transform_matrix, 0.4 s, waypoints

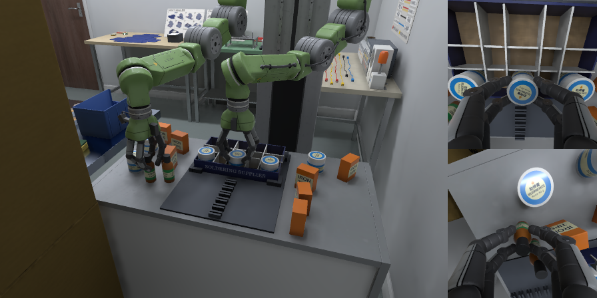R 593 -319 57, 0 0 -100, -97 26 1, 19, tips 19 -17 146, 18 18 146, -18 17 146, -18 -17 147. L 485 -82 62, 1 1 -100, -1 100 1, 34, tips 19 25 146, 18 -25 146, -18 -24 146, -18 25 146. Base. Camera 1230 110 522, -83 -26 -50, -30 96 -1
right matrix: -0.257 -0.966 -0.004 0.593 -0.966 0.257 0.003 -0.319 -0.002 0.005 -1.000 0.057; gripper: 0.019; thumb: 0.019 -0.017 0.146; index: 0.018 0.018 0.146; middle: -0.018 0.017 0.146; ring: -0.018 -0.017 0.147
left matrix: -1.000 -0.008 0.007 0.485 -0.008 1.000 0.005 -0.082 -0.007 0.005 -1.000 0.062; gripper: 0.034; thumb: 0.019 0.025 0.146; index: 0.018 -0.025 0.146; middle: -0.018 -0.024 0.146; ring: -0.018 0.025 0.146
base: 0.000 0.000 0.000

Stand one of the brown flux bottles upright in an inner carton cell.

right matrix: -0.256 -0.967 0.001 0.592 -0.967 0.256 0.002 -0.319 -0.002 0.000 -1.000 0.051; gripper: 0.002; thumb: 0.019 -0.009 0.144; index: 0.018 0.006 0.143; middle: -0.018 0.005 0.143; ring: -0.018 -0.005 0.143
left matrix: -1.000 -0.008 0.010 0.484 -0.008 1.000 0.003 -0.083 -0.010 0.003 -1.000 0.055; gripper: 0.019; thumb: 0.019 0.014 0.142; index: 0.019 -0.008 0.141; middle: -0.018 -0.008 0.141; ring: -0.018 0.008 0.141
